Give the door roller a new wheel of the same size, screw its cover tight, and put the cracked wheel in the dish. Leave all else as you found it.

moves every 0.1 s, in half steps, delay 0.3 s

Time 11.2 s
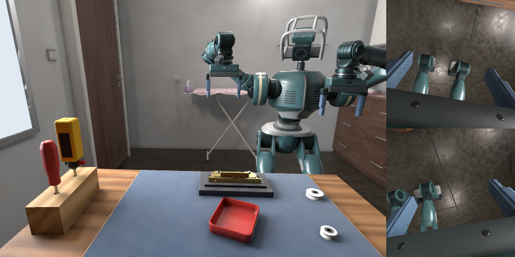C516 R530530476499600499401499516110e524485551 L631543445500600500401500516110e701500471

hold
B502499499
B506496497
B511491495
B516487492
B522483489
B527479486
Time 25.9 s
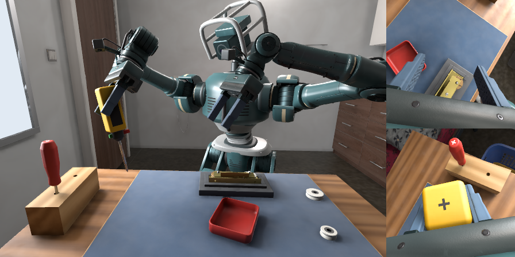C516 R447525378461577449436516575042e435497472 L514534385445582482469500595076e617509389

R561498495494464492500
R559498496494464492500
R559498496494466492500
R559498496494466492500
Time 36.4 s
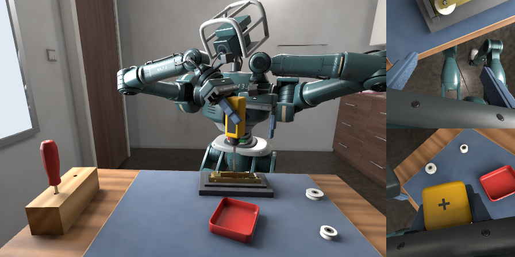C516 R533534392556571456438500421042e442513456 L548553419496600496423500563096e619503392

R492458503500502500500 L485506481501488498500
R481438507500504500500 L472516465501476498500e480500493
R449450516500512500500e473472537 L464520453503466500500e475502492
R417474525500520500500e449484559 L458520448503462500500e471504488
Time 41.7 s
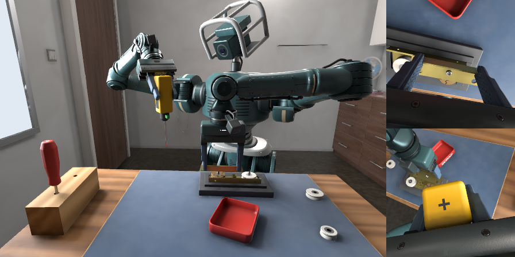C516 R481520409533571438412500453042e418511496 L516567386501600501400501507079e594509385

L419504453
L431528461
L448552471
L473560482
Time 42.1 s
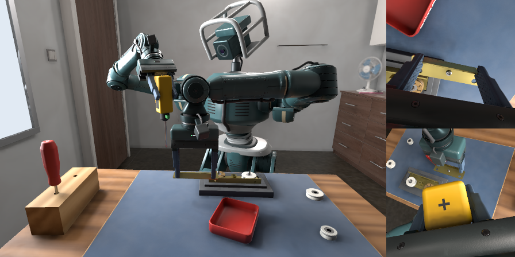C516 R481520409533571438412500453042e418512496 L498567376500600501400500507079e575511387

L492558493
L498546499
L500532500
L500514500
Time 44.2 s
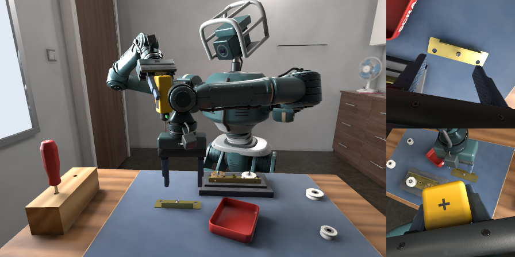C516 R481520409533571438412500453042e418512496 L494571376500600500400500500067e569514388

L562502562501478498500
L553500555502482501500
L543502543502486501500
L523518523501492498500
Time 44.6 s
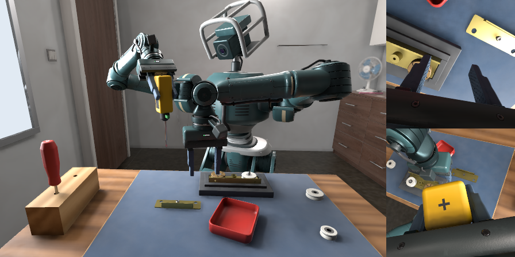C516 R481520409533571438412500453042e418511496 L509571390500600499401500484059e584509386

L506532508
L500524503
L500508500
hold
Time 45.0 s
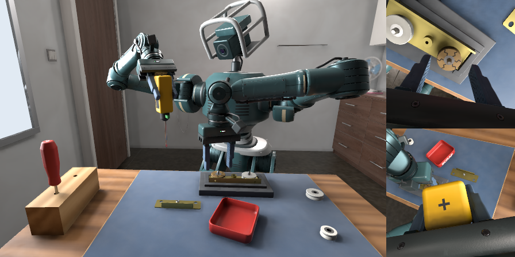C516 R481520409533571438412500453042e418511496 L518572399500600499404500473059e592508385

hold
L500512500500498500500e499496502
L501522498500498500471e497502500
L501516498
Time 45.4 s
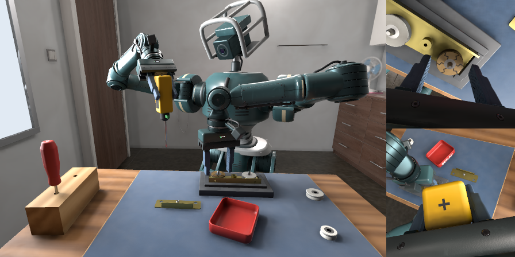C516 R481520409533571438412500453042e418511496 L518575399500600500404500473059e591510385

hold
hold
hold
hold
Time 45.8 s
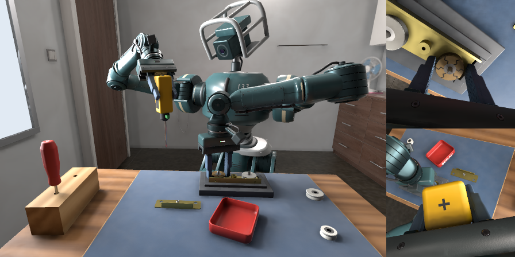C516 R481520409533571438412500453042e418511496 L518579398500600500404500473042e591510385

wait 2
L500486500
L500472500
L499456502
L500450500
L502466501
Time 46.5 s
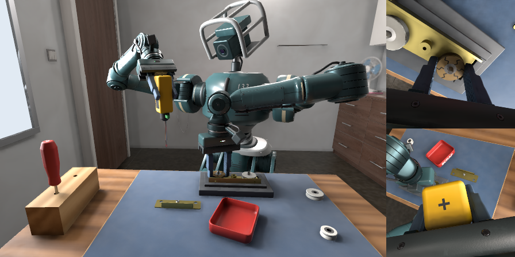C516 R481520409533571438412500453042e418511496 L518578398500600500404500473040e591510385

L502488501
hold
hold
L501500477500512500500
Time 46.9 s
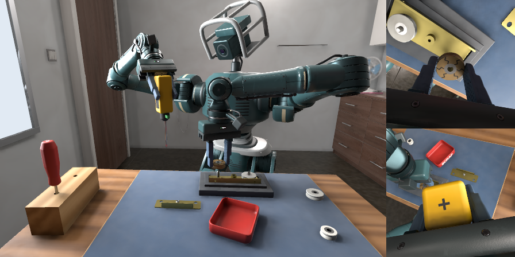C516 R481520409533571438412500453042e418511496 L518569398500600500404500473040e592506386

L505500454500526500500
L508500443500532500500
L507500437500536500500
L507500434500538500500
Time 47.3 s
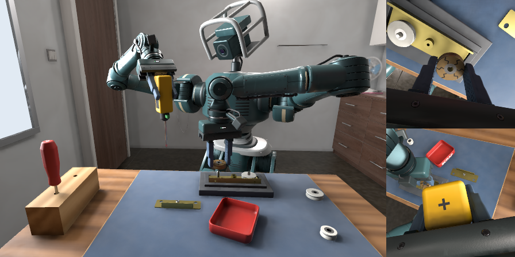C516 R481520409533571438412500453042e418511496 L518568395500600500402500479040e592507386

L508502436500538500500
L510500434500536500500
L508500436500536500500
L508500436497538500500
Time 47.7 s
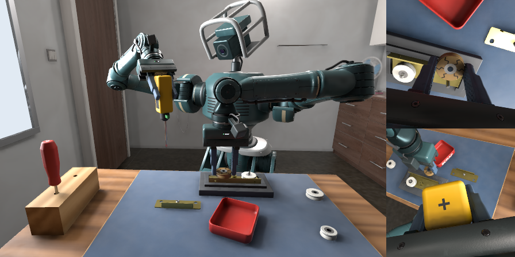C516 R481520409533571438412500453042e418511496 L520569382500600501400500506040e595510385

L508500436497538500500e496504499
L507502437500538500500e490504499
L506510441500536500500
L507532456500526500500
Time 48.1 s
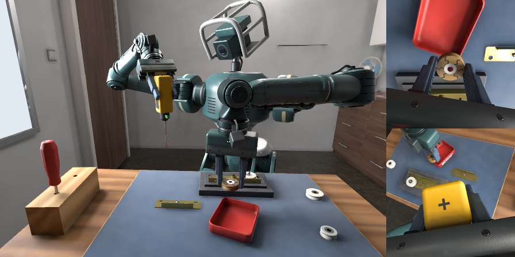C516 R481520409533571438412500453042e418511496 L521569369500600500405500530040e595513384

L504552474500516500500
L501558487
L500550497
L499528502
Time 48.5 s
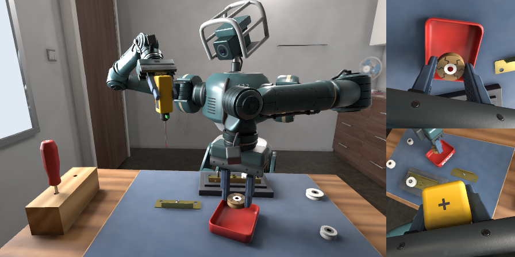C516 R481520409533571438412500453042e418512496 L523574356500600501416499554040e593516384

L499508502499500502512
hold
hold
L502500501
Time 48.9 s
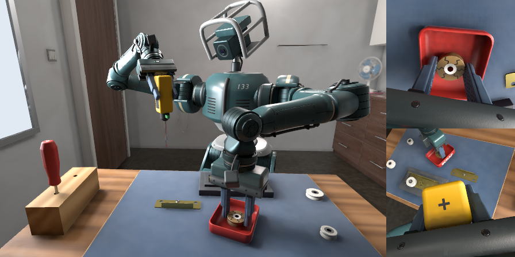C516 R481520409533571438412500453042e418512496 L523582355500600501417500555040e593521383

hold
hold
hold
L500484500
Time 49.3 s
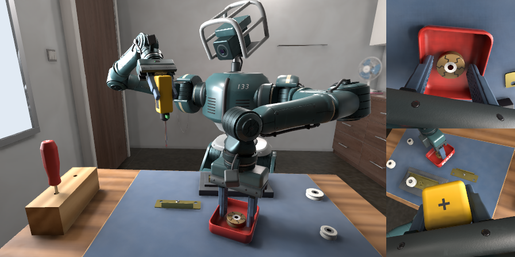C516 R481520409533571438412500453042e418512496 L523582355500600500417500556052e593521383

L500470500
L500466500
L504470501500500500512
L531472514500494500500
L560478529500486500500
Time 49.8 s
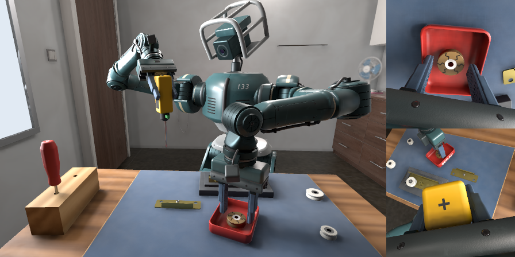C516 R481520409533571438412500453042e418512496 L523579355500600500417500556052e593519383

L585488540500482500500e590486512
L595496543501480498500
L598500546501478498500
L600502547501478498500
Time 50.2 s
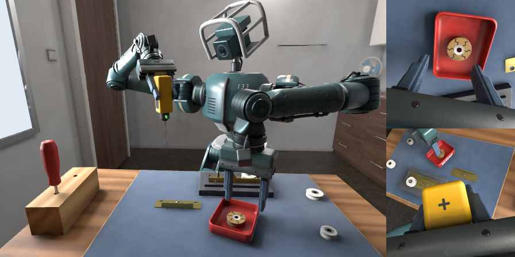C516 R481520409533571438412500453042e418512496 L529573358499600500414500551064e601516384

L601500549500478500500
L601500549501478498500
L600500547501478498500
L597502545501480498500
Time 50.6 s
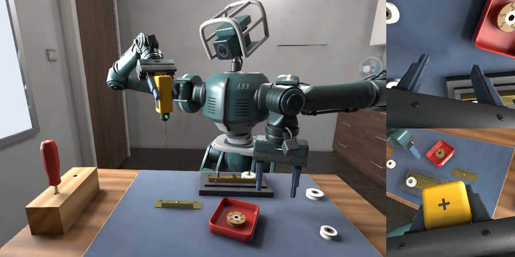C516 R481520409533571438412500453042e418511496 L551573368500600500407500537064e623516390

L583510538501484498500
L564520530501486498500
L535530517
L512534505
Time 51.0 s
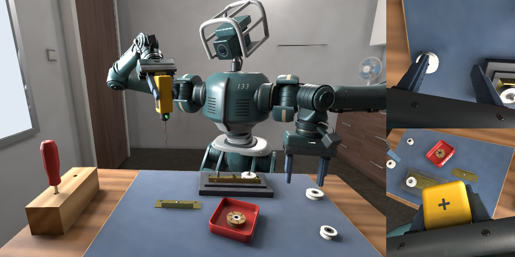C516 R481520409533571438412500453042e418511496 L572573378500600500402500522064e644521402

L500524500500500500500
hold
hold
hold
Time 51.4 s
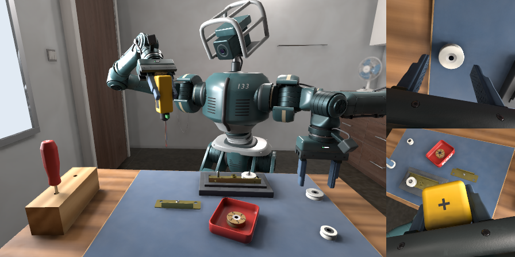C516 R481520409533571438412500453042e418511496 L581578382500600500401500516064e652525409

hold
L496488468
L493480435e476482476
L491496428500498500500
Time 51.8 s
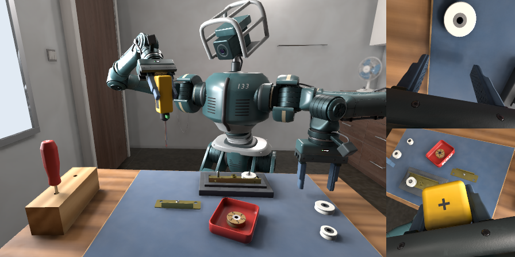C516 R481520409533571438412500453042e418511496 L581579382500600500401500516064e652526409

L493514438500498500500
L496516465
hold
hold
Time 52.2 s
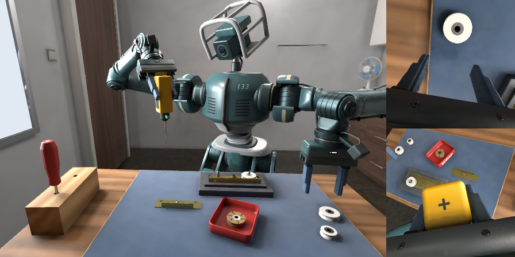C516 R481520409533571438412500453042e418512496 L580577371500600500401500515064e647523405

L500500500
L500500494
L497500476
L496502459
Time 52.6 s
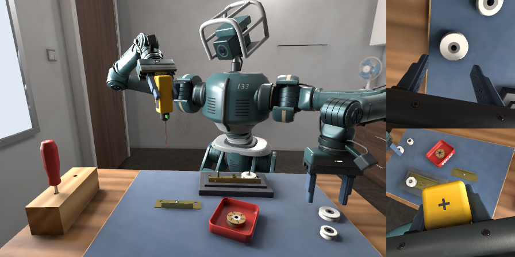C516 R481520409533571438412500453042e418512496 L579579367500600500401500515064e645523403

L498502469
L499500489
hold
hold
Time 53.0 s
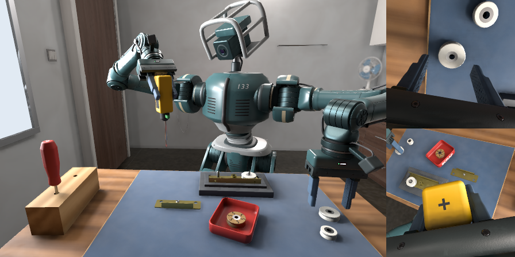C516 R481520409533571438412500453042e418512496 L579580362500600500401500515064e643523401

hold
hold
L502500501
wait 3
L500514500499500502500
L499528502499500502466
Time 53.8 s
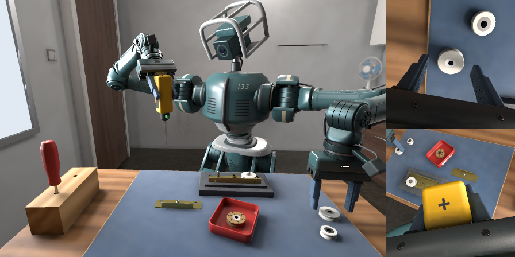C516 R481520409533571438412500453042e418512496 L579580361500600500401500515064e643523401

L500522500
hold
hold
hold
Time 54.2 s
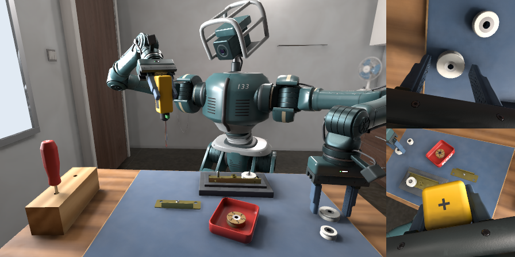C516 R481520409533571438412500453042e418512496 L578583361500600500401500515055e643524401

hold
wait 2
L500480500
L500462500
L500458500
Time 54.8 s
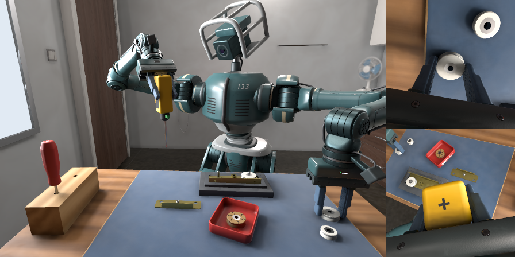C516 R481520409533571438412500453042e418512496 L578584361500600500401500515040e643524401

L495462503
L473466519500494500500
L447468533500490500500e475476483
L429470544500486500500
